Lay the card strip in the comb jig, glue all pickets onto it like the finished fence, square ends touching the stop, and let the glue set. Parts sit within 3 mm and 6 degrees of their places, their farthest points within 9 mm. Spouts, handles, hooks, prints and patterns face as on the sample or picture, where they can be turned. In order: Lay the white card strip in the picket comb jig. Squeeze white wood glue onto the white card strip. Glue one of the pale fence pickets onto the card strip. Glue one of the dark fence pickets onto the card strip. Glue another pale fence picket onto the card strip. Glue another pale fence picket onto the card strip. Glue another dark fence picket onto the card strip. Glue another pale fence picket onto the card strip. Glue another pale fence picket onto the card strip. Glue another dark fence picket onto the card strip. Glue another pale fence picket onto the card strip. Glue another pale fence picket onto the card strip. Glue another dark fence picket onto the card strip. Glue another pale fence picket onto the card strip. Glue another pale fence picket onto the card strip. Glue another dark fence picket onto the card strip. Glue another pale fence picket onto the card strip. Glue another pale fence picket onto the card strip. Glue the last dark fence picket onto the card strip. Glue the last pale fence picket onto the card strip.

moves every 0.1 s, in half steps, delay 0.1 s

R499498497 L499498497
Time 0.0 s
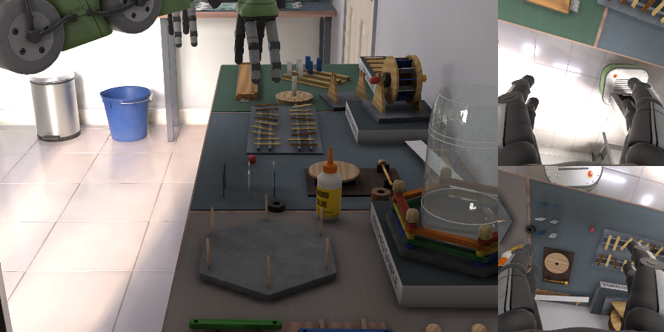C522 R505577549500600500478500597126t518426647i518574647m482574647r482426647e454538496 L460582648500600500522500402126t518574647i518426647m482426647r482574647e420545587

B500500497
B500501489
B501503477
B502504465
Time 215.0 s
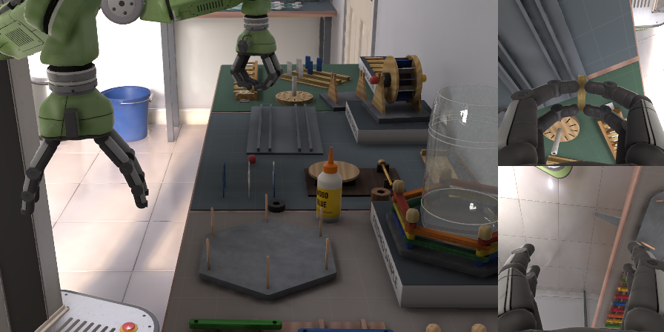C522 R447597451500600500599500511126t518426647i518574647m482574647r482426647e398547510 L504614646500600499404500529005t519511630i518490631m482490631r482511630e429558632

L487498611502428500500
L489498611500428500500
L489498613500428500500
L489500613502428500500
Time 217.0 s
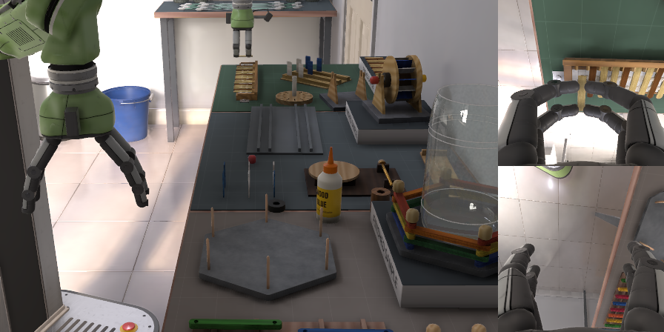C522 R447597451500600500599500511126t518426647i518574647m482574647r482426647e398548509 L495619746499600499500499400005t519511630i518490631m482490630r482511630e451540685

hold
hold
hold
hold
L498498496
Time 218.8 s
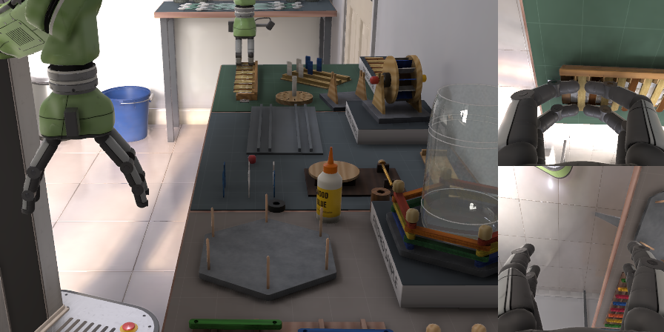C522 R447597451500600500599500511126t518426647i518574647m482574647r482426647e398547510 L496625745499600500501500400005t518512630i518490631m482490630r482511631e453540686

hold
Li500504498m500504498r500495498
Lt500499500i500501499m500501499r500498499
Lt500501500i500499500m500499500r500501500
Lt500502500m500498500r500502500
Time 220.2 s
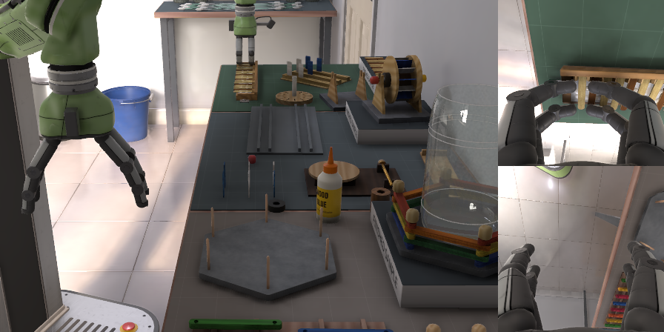C522 R447597451500600500599500511126t518426647i518574647m482574647r482426647e398547509 L497623745500600500501500400014t518516631i518486631m482486630r482515631e453541685

L498480498r500499500e498500496
Lt500499500
hold
hold
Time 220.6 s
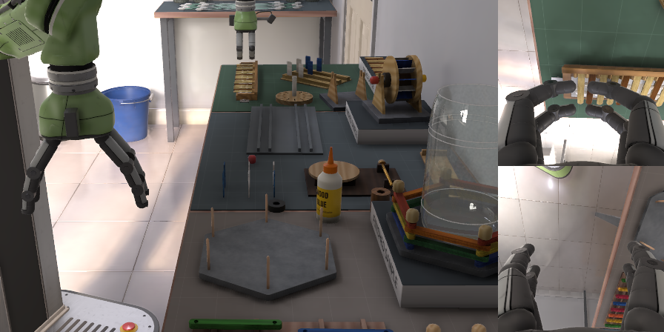C522 R447597451500600500599500511126t518426647i518574647m482574647r482426647e398547509 L497620745500600500501500400013t518515630i518486631m482486631r482514631e453541685

hold
L498494500t500503500i500497500m500497500r500503500
L498490500t500508500i500491500m500492500r500509500e498506496
L498484498t500513500i500486500m500487500r500514500e496510494
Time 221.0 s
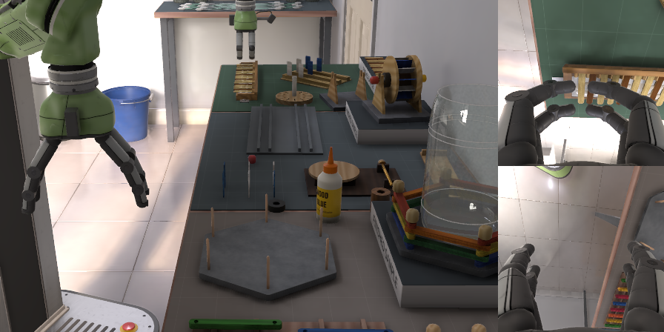C522 R447597451500600500599500511126t518426647i518574647m482574647r482426647e398547509 L497620745500600500501500400020t518518631i518483631m482483631r482517631e452541685

L496482498t500515502i500483503m500483503r500517503e496508494
L498472500t500514507i500484508m500483508r500516508e498498496
L498468498t500510507m500489507
L498464498
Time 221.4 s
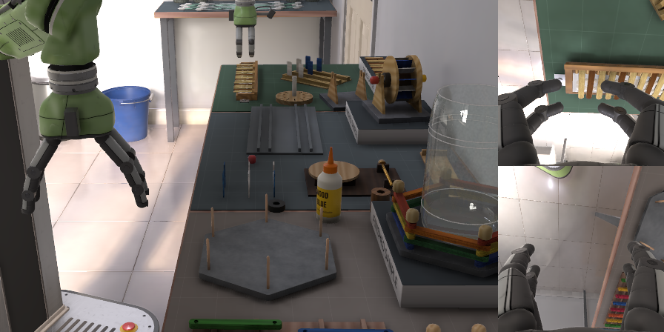C522 R447597451500600500599500511126t518426647i518574647m482574647r482426647e398548509 L497615745500600500501500400057t518536637i518463638m482463637r482537638e452542684

L498466498
L498470498t500501501
L498476498
L498484498
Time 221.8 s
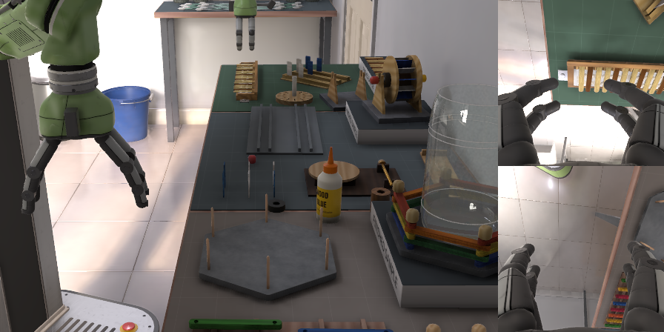C522 R447597451500600500599500511126t518426647i518574647m482574647r482426647e398548509 L497609745500600500501500400060t518538639i518462639m482462638r482538639e452539683

L498488500
hold
hold
hold
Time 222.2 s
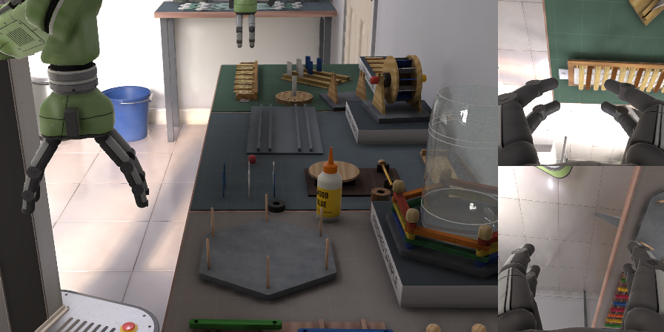C522 R447597451500600500599500511126t518426647i518574647m482574647r482426647e398548509 L497608745500600500501500400061t518538639i518462639m482462638r482538639e452539684

hold
L496498498
hold
L496498498
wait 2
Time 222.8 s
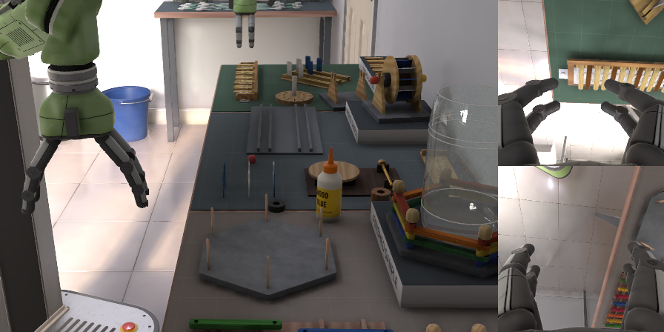C522 R447597451500600500599500511126t518426647i518574647m482574647r482426647e398548509 L497608745499600500501500400061t518538639i518462639m482462638r482538639e451539683

hold
hold
hold
hold
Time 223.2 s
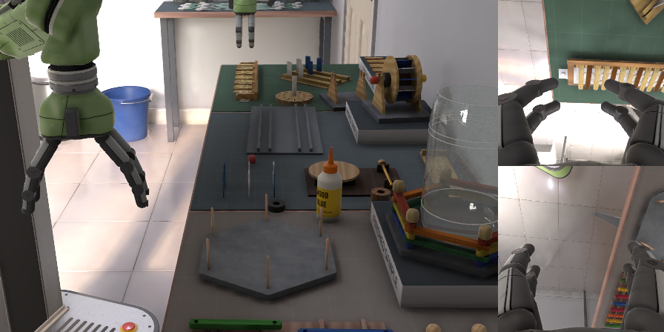C522 R447597451500600500599500511126t518426647i518574647m482574647r482426647e398548509 L497608745499600500501500400061t518538639i518462639m482462638r482538639e451539683

hold
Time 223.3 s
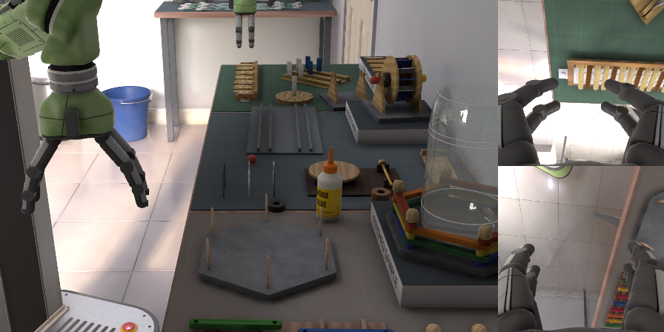C522 R447597451500600500599500511126t518426647i518574647m482574647r482426647e398548509 L497608745499600500501500400061t518538639i518462639m482462638r482538639e451539683

hold
hold
hold
hold
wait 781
done
